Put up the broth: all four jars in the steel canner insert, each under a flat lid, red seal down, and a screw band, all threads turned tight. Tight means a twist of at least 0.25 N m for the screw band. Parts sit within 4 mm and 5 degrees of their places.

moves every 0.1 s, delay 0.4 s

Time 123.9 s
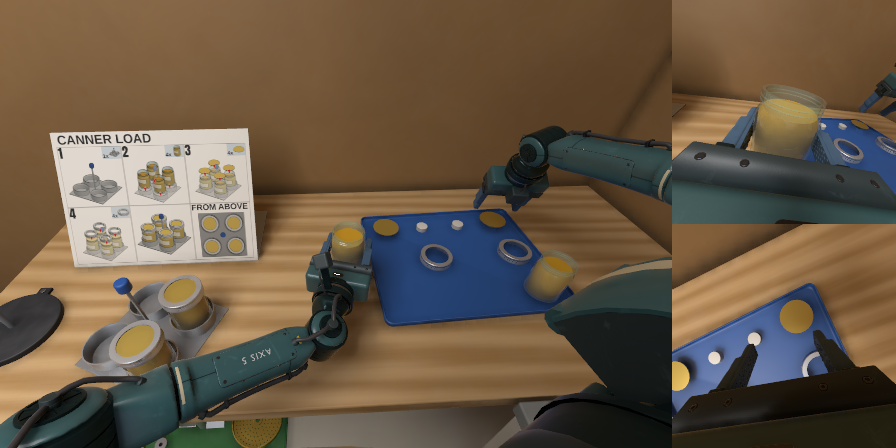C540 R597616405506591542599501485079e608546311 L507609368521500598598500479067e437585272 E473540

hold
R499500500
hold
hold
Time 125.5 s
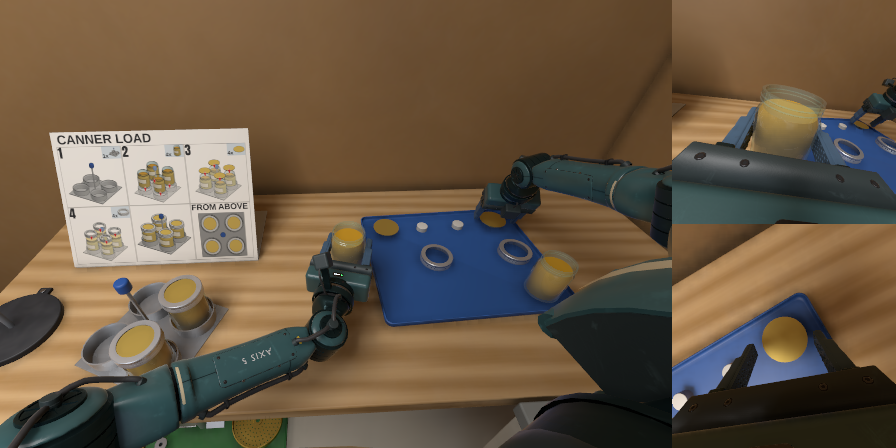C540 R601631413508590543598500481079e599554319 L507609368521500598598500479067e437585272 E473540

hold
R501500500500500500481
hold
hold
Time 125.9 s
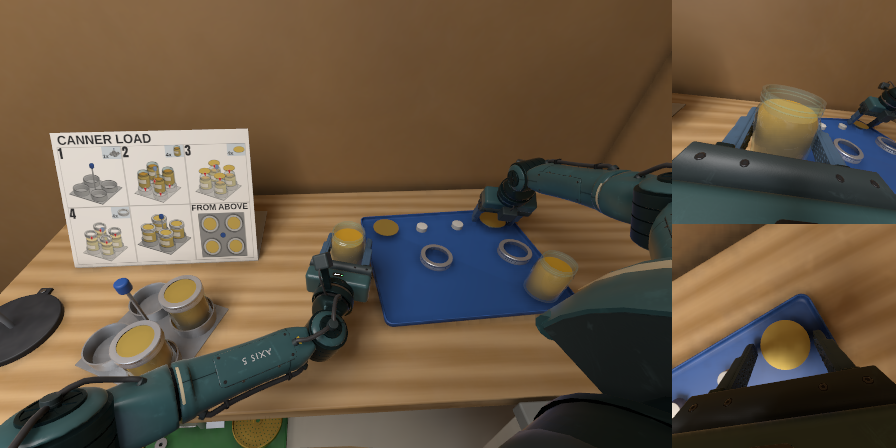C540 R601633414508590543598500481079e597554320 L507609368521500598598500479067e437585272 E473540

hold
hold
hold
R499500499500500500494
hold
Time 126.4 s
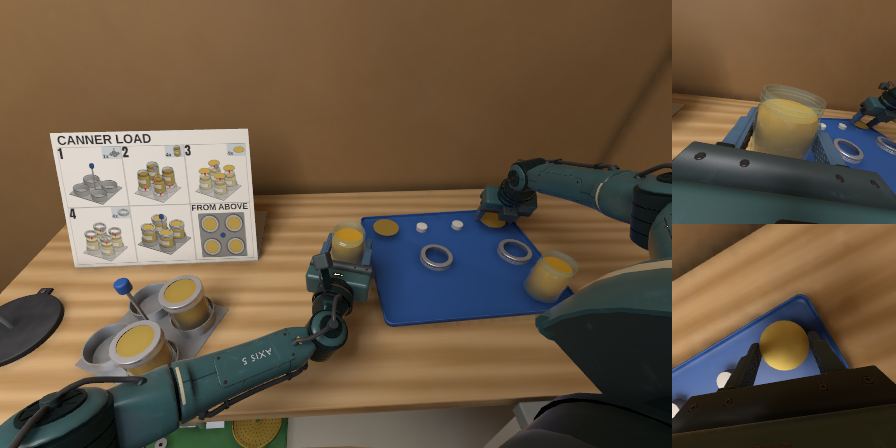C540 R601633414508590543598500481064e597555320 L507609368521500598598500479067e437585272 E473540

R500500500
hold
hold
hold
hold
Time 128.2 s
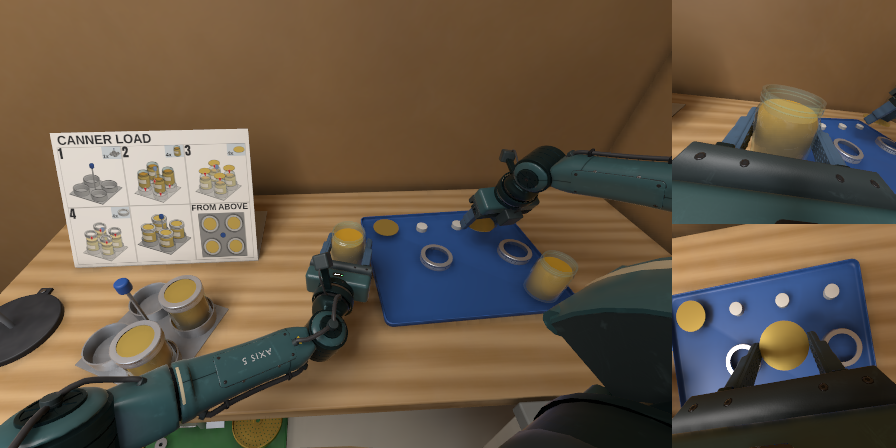C540 R574613384490590543597499524064e616541299 L507609368522500598598500478067e437585272 E473540

R452482476499480500500
R450483480500480500500
R449483482500481501500
R449483484499482501500
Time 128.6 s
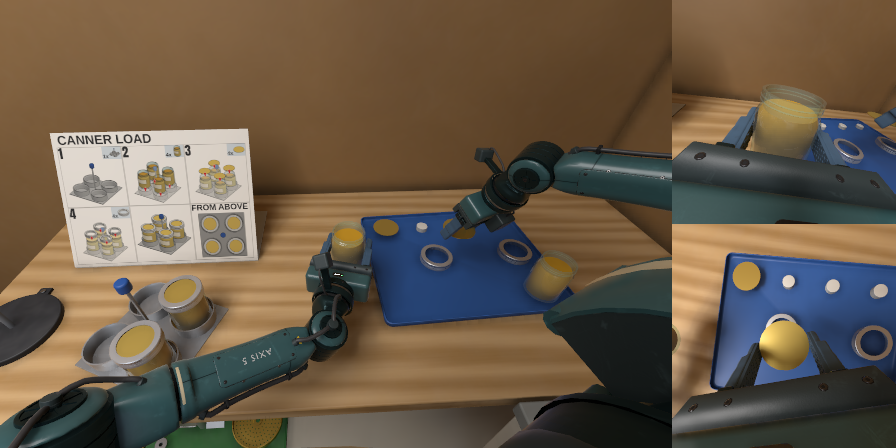C540 R556605371478590537586500552064e618539296 L507609368521500598598500479067e437585272 E473540

R449484484499483500500
R449485484500485500500e481505529
R451487485500488501500e479503528
R460492488500491501500e480502524
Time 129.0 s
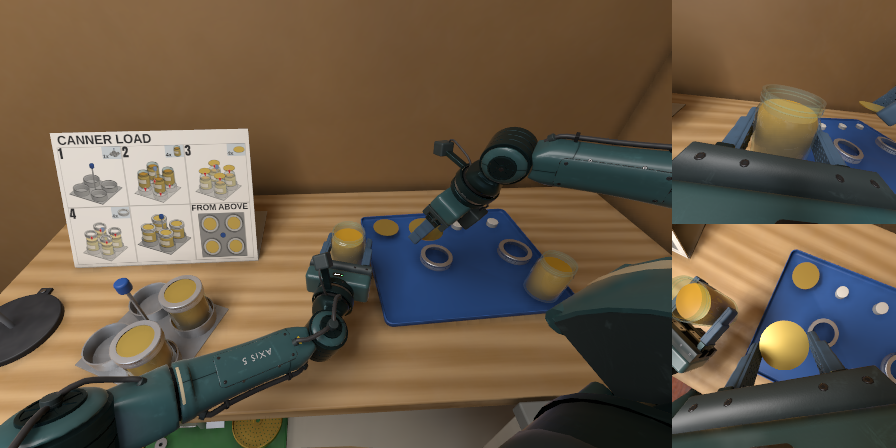C540 R535598363468590530568500573064e614542303 L507609368521500598598500479067e437585272 E473540

R471499491499495500500
R485500495500498500500
hold
hold
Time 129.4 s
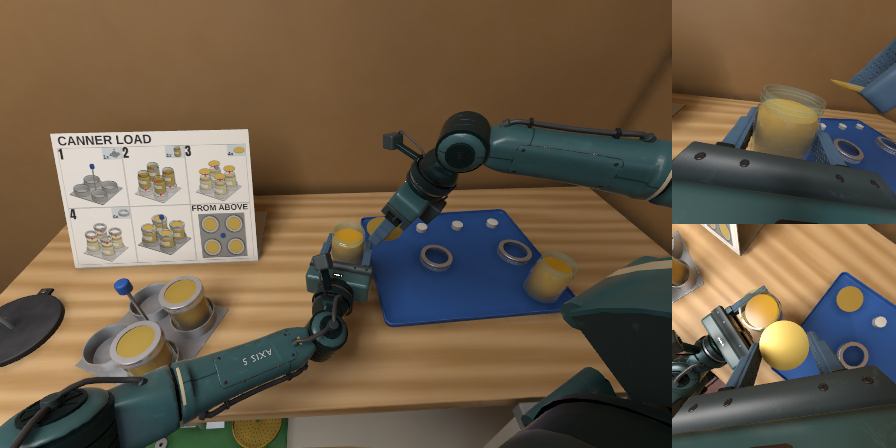C540 R516593356463590523553500585064e606544314 L507609368522500598598500478067e437585272 E473540

hold
hold
hold
R500500500
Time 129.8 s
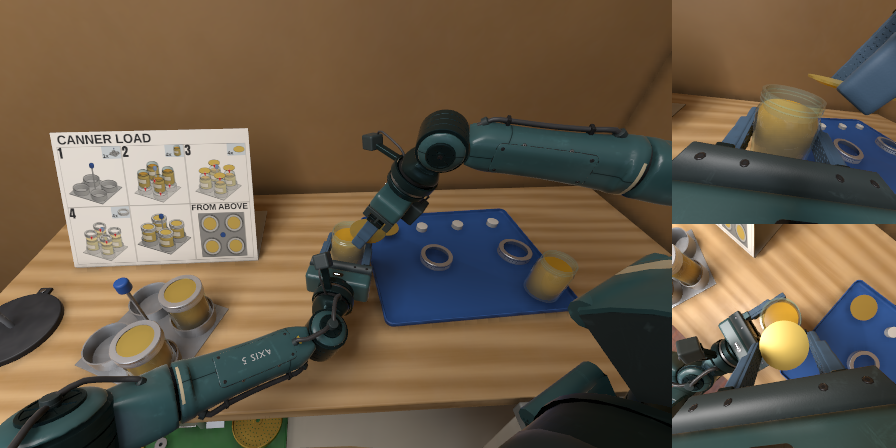C540 R512592355463590523552500586064e603544316 L507609368522500598598500478067e437585272 E473540

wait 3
R500500500
R496501502
R488502507
R483504510
R484505510
R488505507500500501500
R491506505
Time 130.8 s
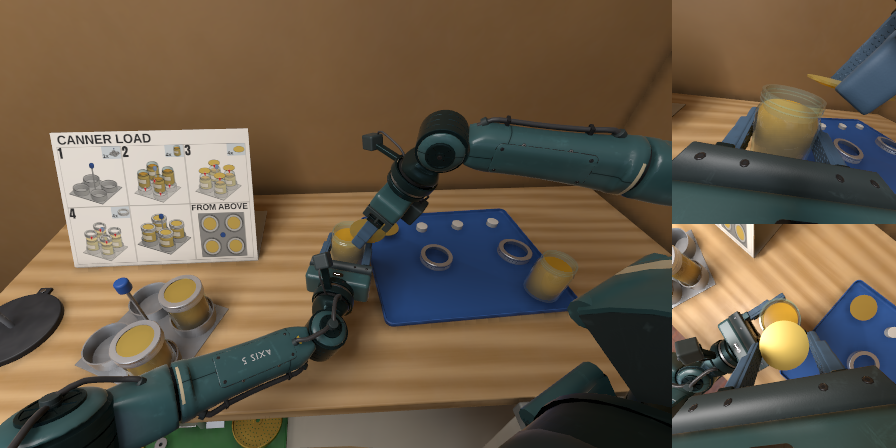C540 R511593356463590523552500586064e601544318 L507609368521500598598500479067e437585272 E473540

R494506503
R497506501
R499505500
hold
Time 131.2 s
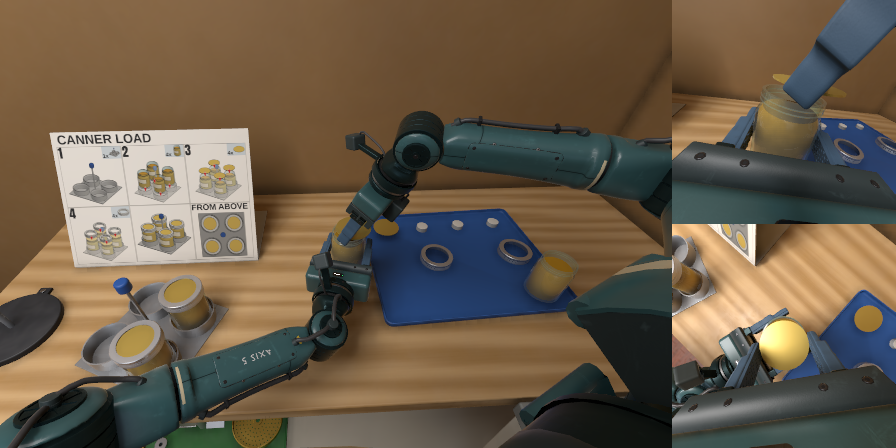C540 R505595360463590522552500586064e596546322 L507609368521500598598500479067e437585272 E473540

hold
R500500500
hold
R500500500500500500512
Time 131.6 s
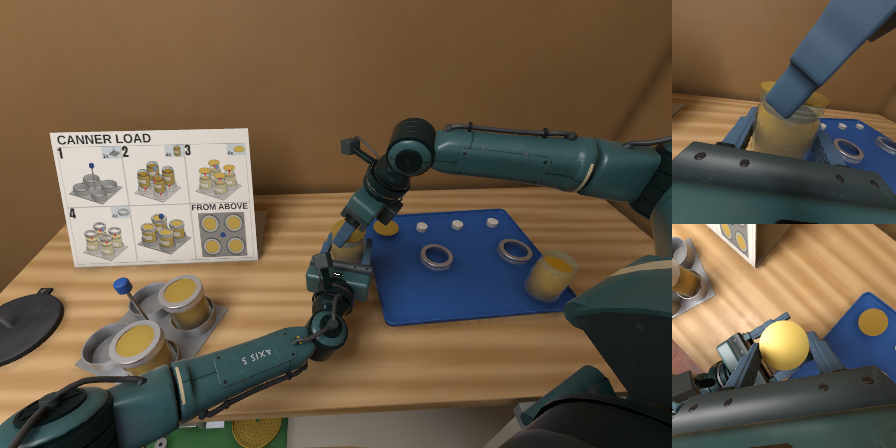C540 R503597360462590522552500586064e595547323 L507609368522500598598500478067e437585272 E473540

hold
hold
hold
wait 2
R507487498500500499510
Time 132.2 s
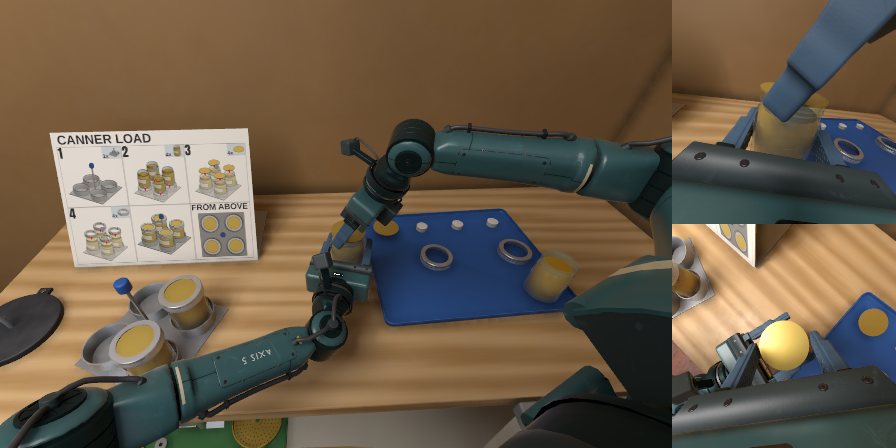C540 R503597360462590522552500586076e595547323 L507609368521500598598500479067e437585272 E473540

R516476496499502499500
R532484496499507498500
R546501497498511496500
R554512498497514495500
R555514498496516495500
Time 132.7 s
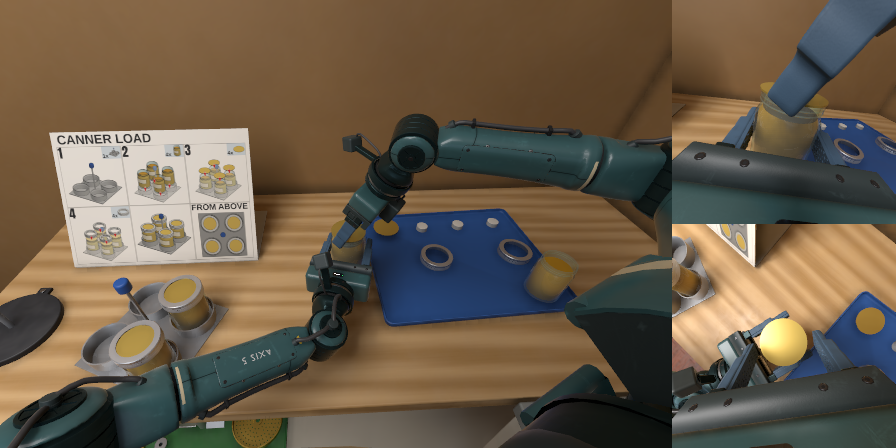C540 R506592359463590522553500585086e598545321 L507609368522500598598500478067e437585272 E473540

R554515497495518495500
R554515498495519495500
R554515500495519495500
R554515502494520495500
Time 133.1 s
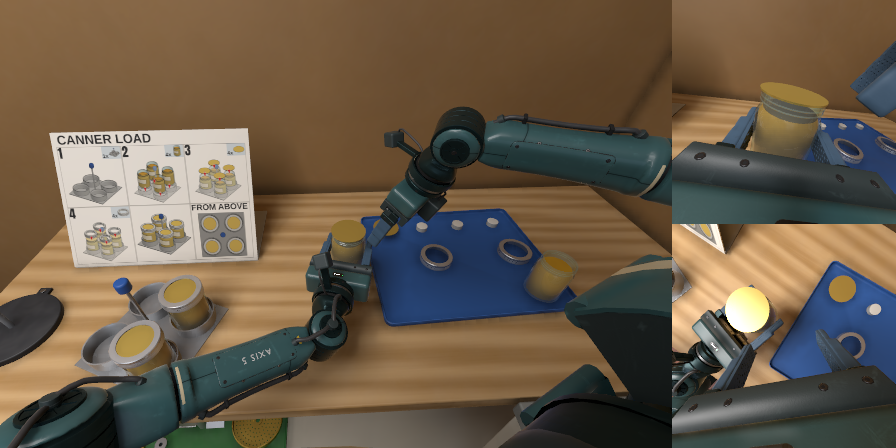C540 R527595359473593525568500573086e609543310 L507609368522500598598500478067e437585272 E473540

R553515506493521496500
R552515509493521496500
R551515513493520497500
R550515516493520497500
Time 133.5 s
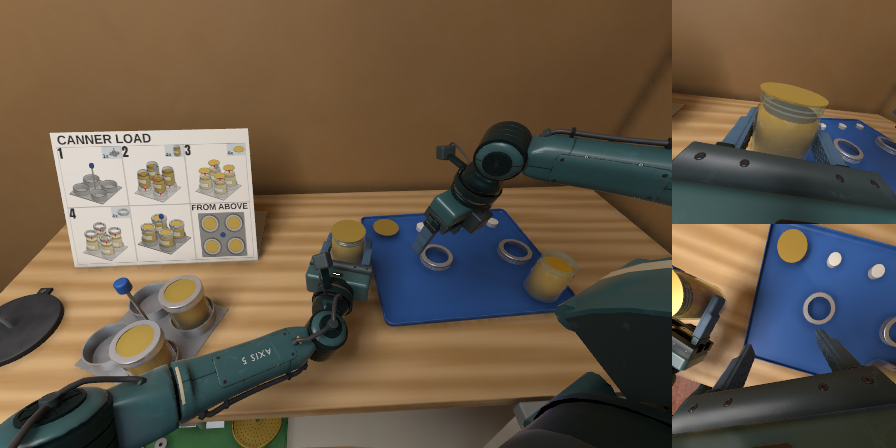C540 R550602359487596523586500551086e616541299 L507609368522500598598500478067e437585272 E473540

R548515519493520498500
R546515522494519498500
R545515523494518499500
R543514523494517500500
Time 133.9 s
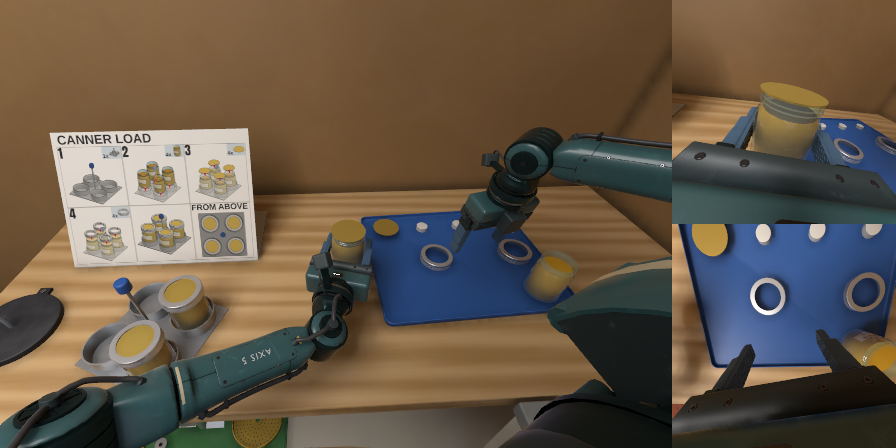C540 R572609365496599514597500523086e617540297 L507609368521500598598500479067e437585272 E473540

R543515523495515500500
R540516522496513500500
R532516518497509499500e486507520
R522515513499505499500
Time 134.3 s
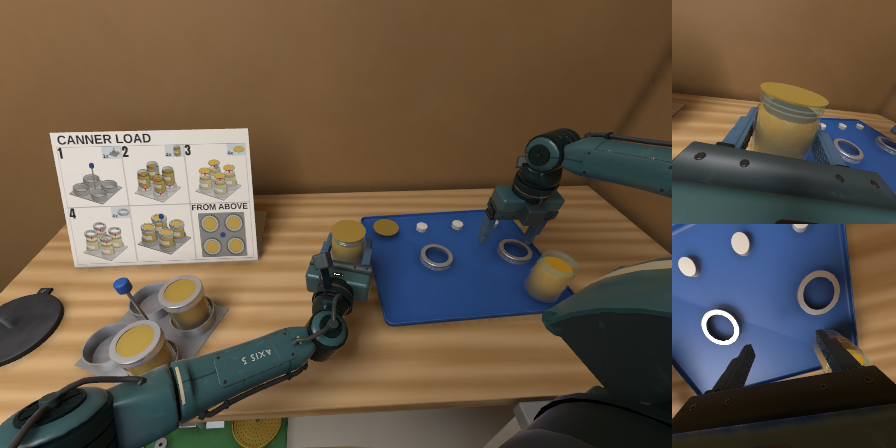C540 R591615375500600505600500496086e614542303 L507609368521500598598500479067e437585272 E473540

R511508508
hold
hold
R500500500500500500500
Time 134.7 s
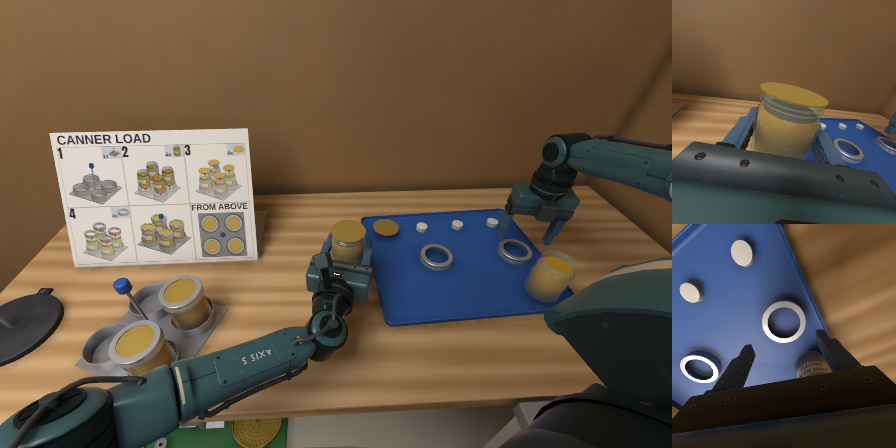C540 R605622383500600500598500481086e608546311 L507609368521500598598500479067e437585272 E473540

R500500500
hold
hold
hold
hold
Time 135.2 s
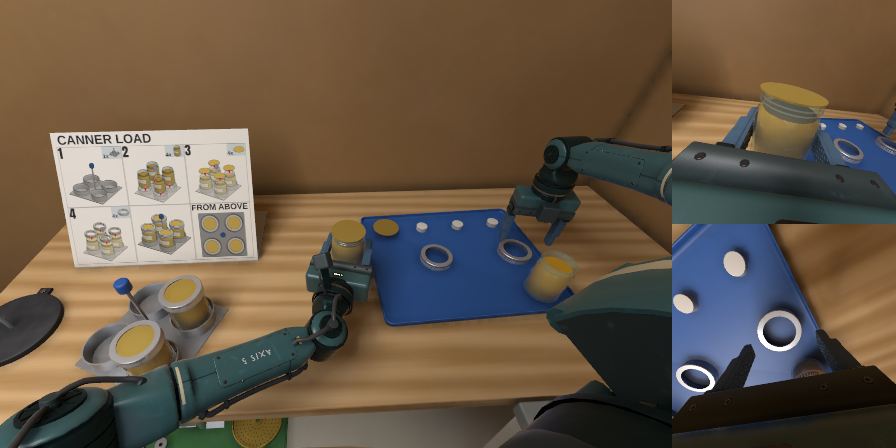C540 R606623384500600500598500481086e608546311 L507609368521500598598500479067e437585272 E473540

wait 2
R497511501
R495522503
R496524503
R499519502
R500515500
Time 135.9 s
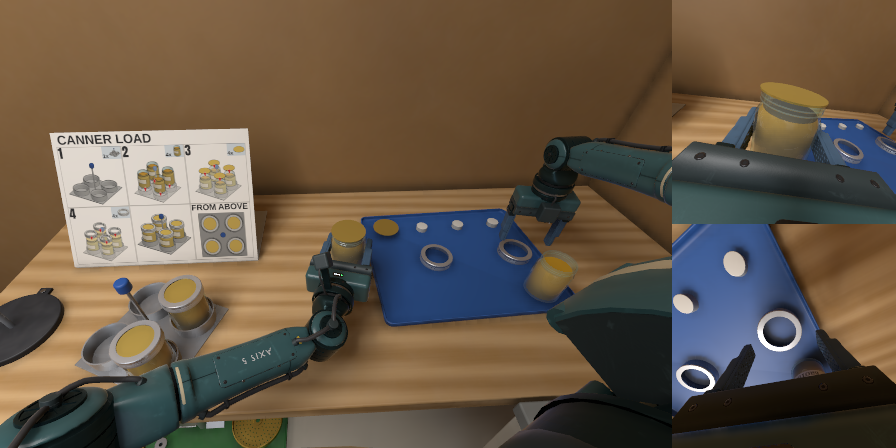C540 R605624384500600500598500481086e607547312 L507609368522500598598500478067e437585272 E473540

R500511499
R500506499
hold
hold
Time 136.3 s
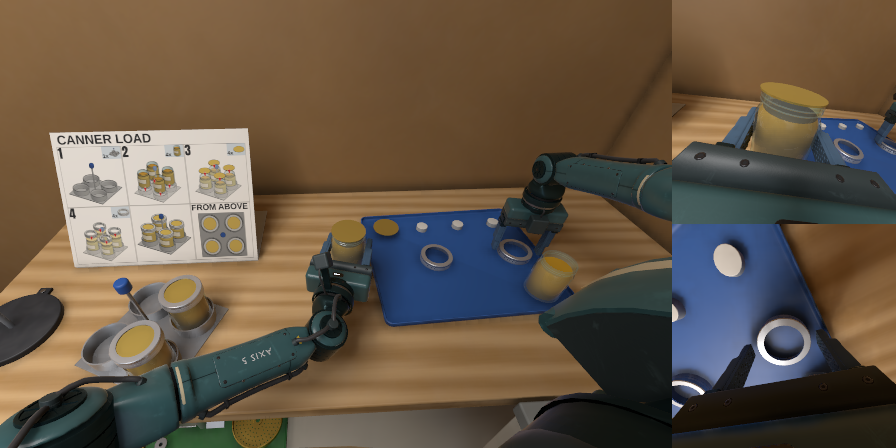C540 R604633385500600500598500481086e604550315 L507609368522500598598500478067e437585272 E473540

R500500500500500500460
R500500500500500500460
R500500500500500500460
R500499500500500500460
R500499500500500500490
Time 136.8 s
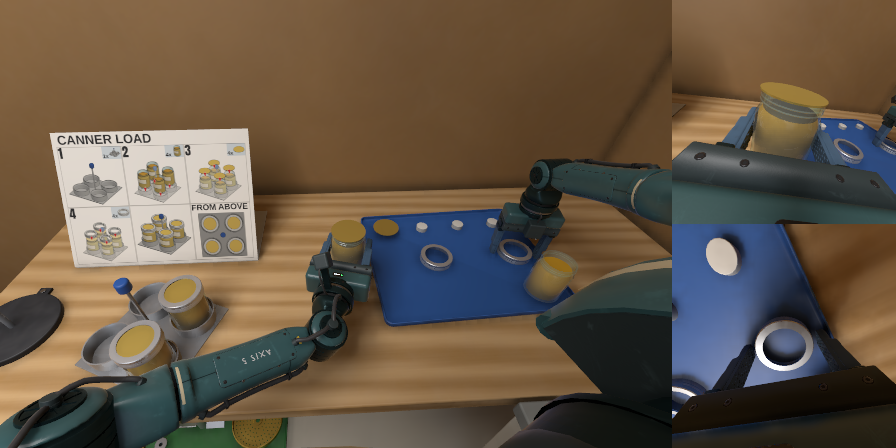C540 R604635385500600500598500481086e604551315 L507609368521500598598500479067e437585272 E473540

R500500500500500500490
R500500500500500500490
hold
hold
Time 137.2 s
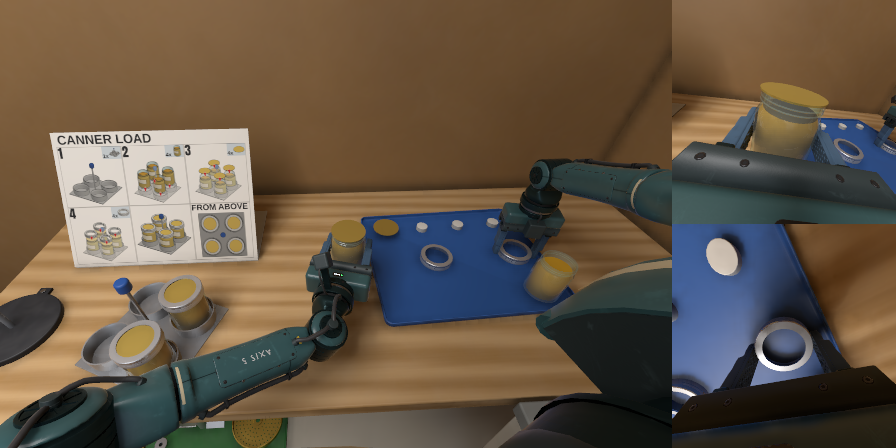C540 R604635385500600500598500481072e604551315 L507609368521500598598500479067e437585272 E473540

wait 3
R500482500500499500500
R497465499500497500500
R484459496500493501500
R467465492500488501500
R456471490500485500500
R451476489500484500500
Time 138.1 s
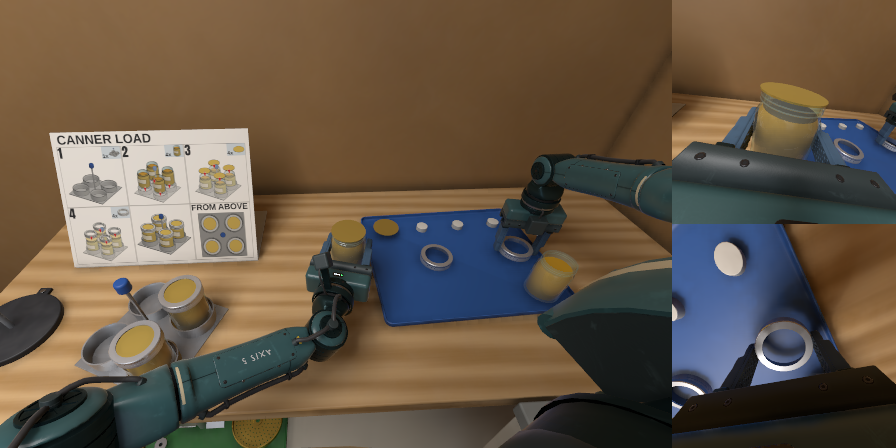C540 R603628385500600500599500483072e606548313 L507609368521500598598500479067e437585272 E473540

R449480489499483501500
R448481489499482501500
R447481488499481500500
R447481488500480500500
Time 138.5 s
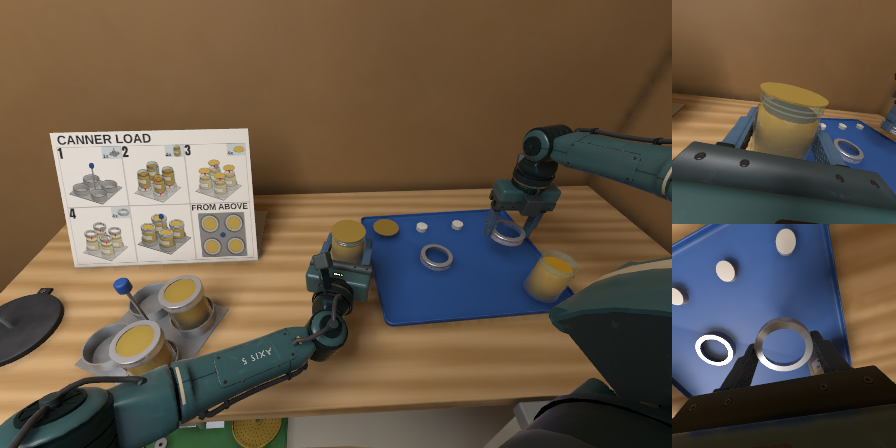C540 R587615380500600501600500503072e609545309 L507609368521500598598500479067e437585272 E473540

R448481488500480501500e490497513
R448481488499480501500e486496516
R448481489499480500500
R448482488500480500500
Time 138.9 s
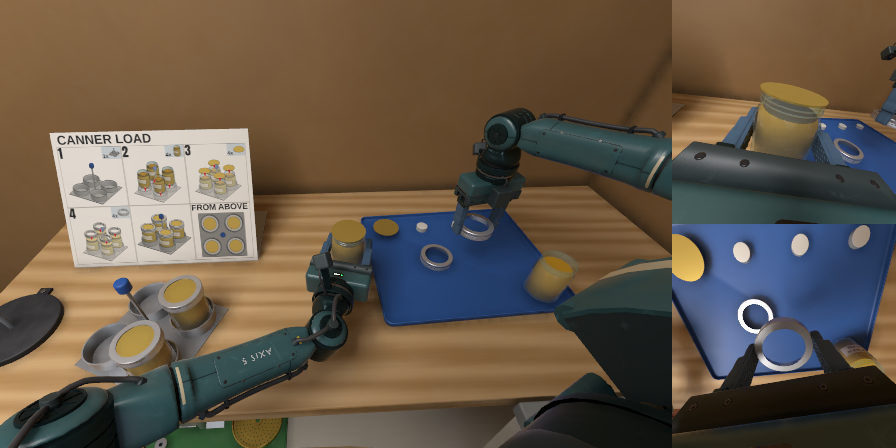C540 R565606375500600501595499531072e607544312 L507609368521500598598500479067e437585272 E473540

R448481488500481501500
R448481488499481501500
R448481488499482501500
R448482488500483500500e469495521
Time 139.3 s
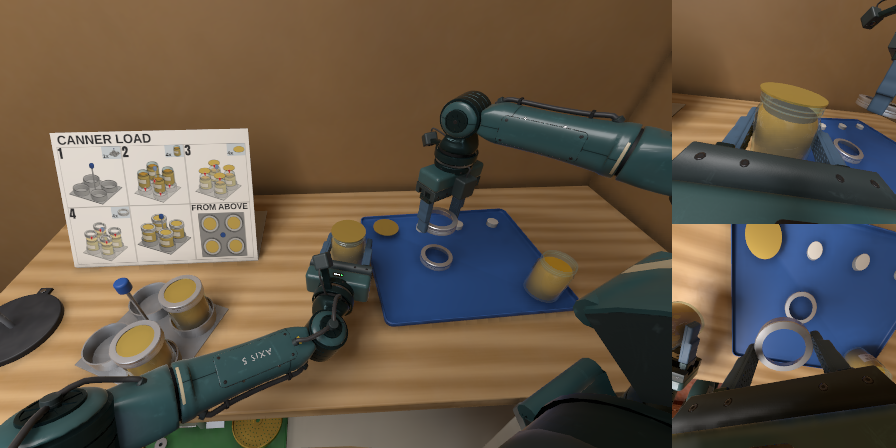C540 R543598370501600501582499558072e600543319 L507609368521500598598500479067e437585272 E473540

R448485488500485500500e465493521
R449491488500487501500
R461502491500491501500
R475511494500495500500
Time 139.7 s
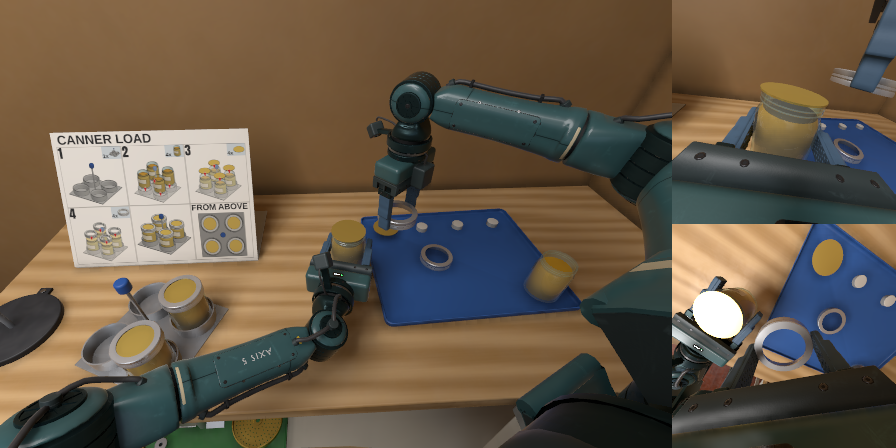C540 R521590364500600500564500577072e588543328 L507609368521500598598500479067e437585272 E473540

R488510497
hold
hold
hold
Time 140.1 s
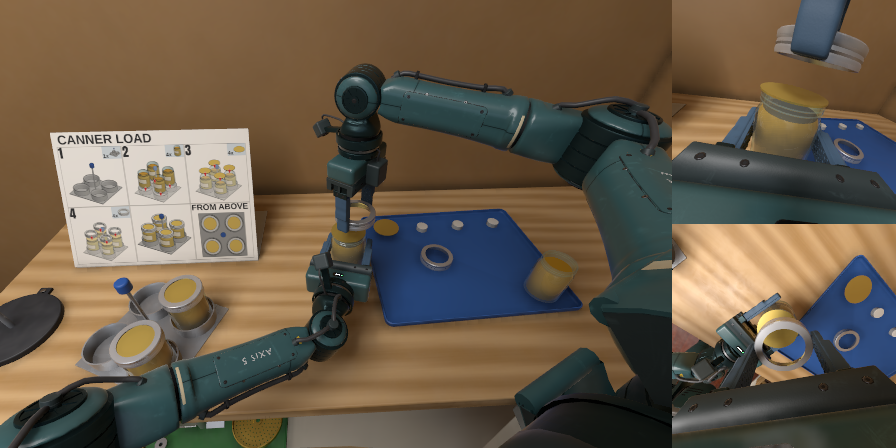C540 R505590360500600500552500585072e576542334 L507609368521500598598500479067e437585272 E473540

hold
hold
hold
hold
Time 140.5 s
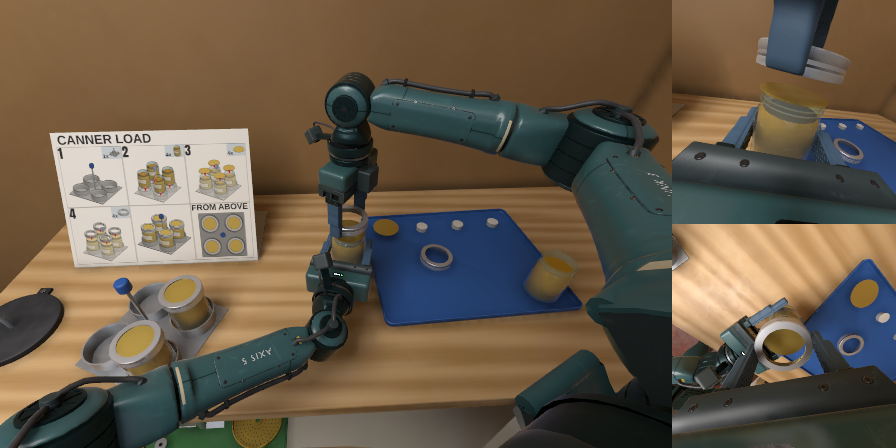C540 R504591360500600500552500586072e575543335 L507609368521500598598500479067e437585272 E473540

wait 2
R501503500503500506500
R502507500507500512500
R503508500507500512500
R501507500506500509500
R498505501503500505500
R497504501
R498505501496500495500
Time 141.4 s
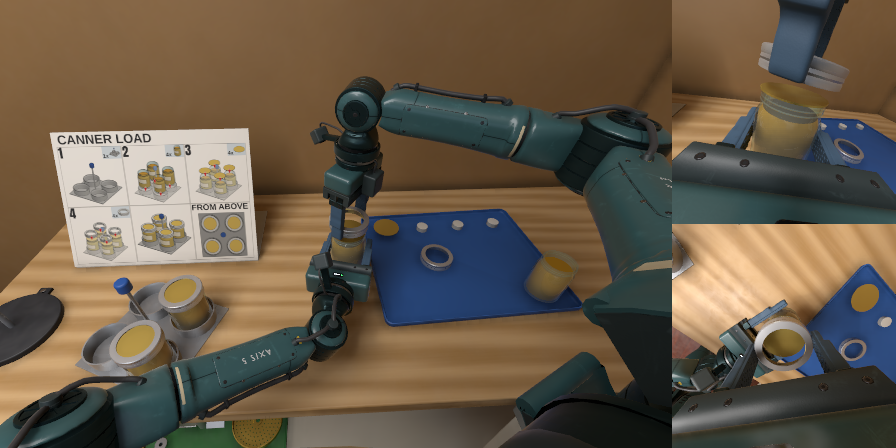C540 R504593360490599506552500586072e582545331 L507609368522500598598500478067e437585272 E473540

R499507500493500488500
R499507500493500488500
R500507499495500491500
R501504499497500495500
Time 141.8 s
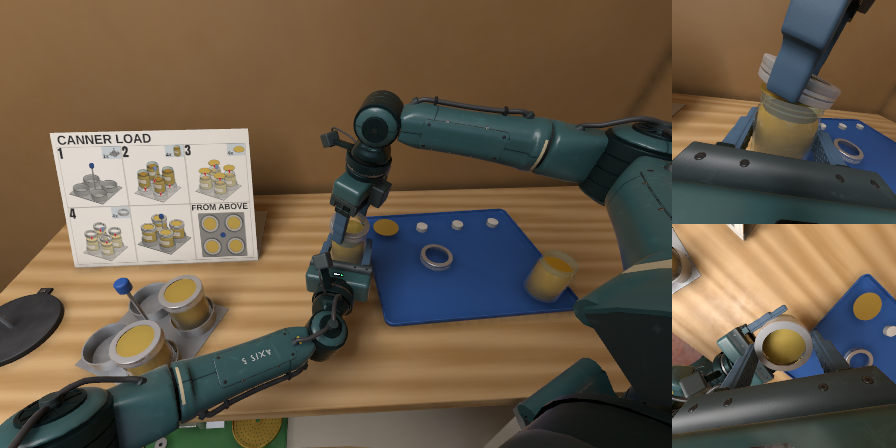C540 R504595360484598509552500586072e583546331 L507609368521500598598500479067e437585272 E473540

hold
hold
R500501500500522500500
R500502500500545500500e500500500
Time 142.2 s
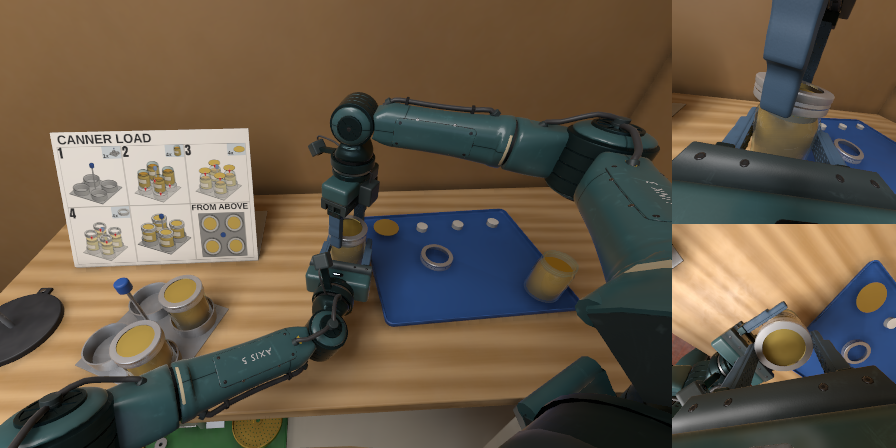C540 R504598360499600500552500585072e575546334 L506609368521501598598500479067e437585272 E473540

R500502500500555500500
R500501500501556499500
R500501500501557499500e500500500
R500501500501557500500
